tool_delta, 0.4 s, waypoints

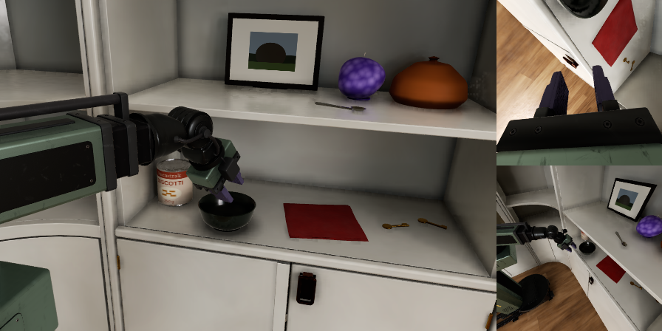R -29 327 752, 37 80 47, 44 -60 67, 36. Camera 506, 1 35 94, 100 -4 0

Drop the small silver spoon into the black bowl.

R496563415502500500500
